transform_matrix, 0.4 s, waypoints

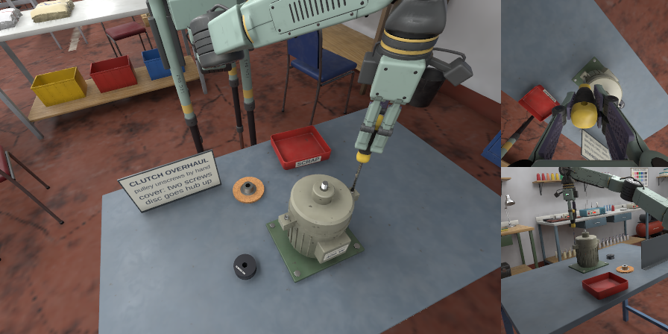R 815 168 326, 0 0 -100, 74 -67 0, 31. Base. Camera 1074 -124 628, -66 16 -74, 32 95 -8
matrix: 0.670 0.742 0.001 0.815 0.742 -0.670 -0.004 0.168 -0.002 0.003 -1.000 0.326; gripper: 0.031
base: 0.000 0.000 0.000

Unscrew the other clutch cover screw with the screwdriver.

matrix: -0.199 0.980 0.003 0.817 0.980 0.199 -0.004 0.166 -0.005 0.002 -1.000 0.322; gripper: 0.022
